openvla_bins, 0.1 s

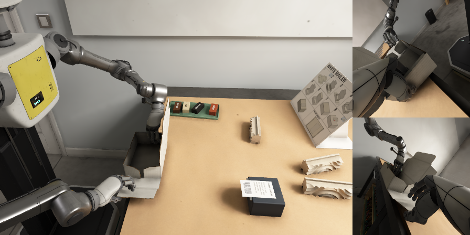R -199 276 930, 31 49 82, 57 -78 25, 38, tips 14 23 134, 25 78 135, 7 77 135, -11 78 132. L -101 108 1225, 15 85 51, 28 -53 80, 3, tips 18 -43 132, 23 -64 135, 6 -61 135, -11 -58 130. Base. Camera 805, -2 -83 -56

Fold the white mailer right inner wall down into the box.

129 116 127 128 127 130 89 128 128 128 128 128 128 128 128 128 128 128 128 128 128 128 128 128 128 1 128 128 128 128 128 128 128 128 128 128 128 128 128 128 128
